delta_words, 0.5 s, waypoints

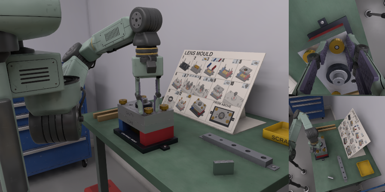R 4 204 690, -1 100 0, -99 -1 -13, 34. Base. Camera 1188, -1 24 97, 100 4 0

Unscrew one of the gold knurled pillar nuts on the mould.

R right 0 tipnear 1 cw 70 B500499500
